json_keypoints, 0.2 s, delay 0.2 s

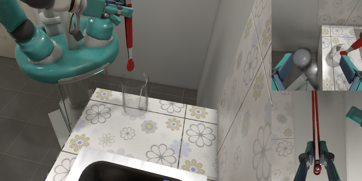R 527 73 411, -1 91 -41, -100 0 0, 14. L 413 128 330, 54 53 -65, 70 -71 0, 96. Camera 1067 -202 694, -62 35 -70, 50 87 -1
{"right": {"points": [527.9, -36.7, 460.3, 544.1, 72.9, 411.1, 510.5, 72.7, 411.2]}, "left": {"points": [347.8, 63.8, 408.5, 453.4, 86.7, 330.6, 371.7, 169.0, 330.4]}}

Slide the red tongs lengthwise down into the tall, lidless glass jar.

{"right": {"points": [529.2, -37.4, 410.5, 539.2, 71.7, 360.7, 519.2, 71.7, 360.5]}, "left": {"points": [347.8, 63.8, 408.6, 453.3, 86.8, 330.5, 371.6, 169.1, 330.5]}}
